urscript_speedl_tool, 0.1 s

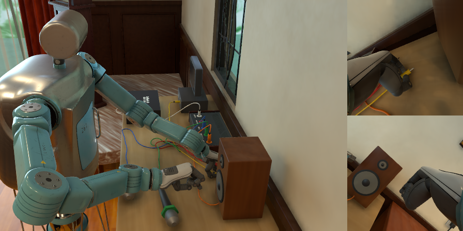R 83 668 820, 65 74 14, 73 -67 15, 0, tips 21 44 81, 17 48 125, 6 44 74. L 187 868 1131, 8 99 -11, -83 0 -56, 0, tips 18 -35 105, 19 -56 106, 6 -43 71. Base. Camera 862, 0 46 89, 100 -1 0

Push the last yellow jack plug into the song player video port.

speedl(in_tool([0.000, 0.000, 0.000, 0.00, 0.00, 0.00]), a=5) # right
rq_move(255) # right
set_thumb([0.000, 0.000, 0.000]) # right
set_index([0.000, 0.000, 0.000]) # right
set_middle([0.000, 0.000, 0.000]) # right
speedl(in_tool([-0.002, 0.009, -0.046, -0.08, 0.00, -0.01]), a=5) # left
rq_move(255) # left
set_thumb([0.009, -0.043, -0.030]) # left
set_index([0.010, 0.033, -0.031]) # left
set_middle([0.000, 0.000, -0.009]) # left
set_base([0.000, 0.000, 0.00])
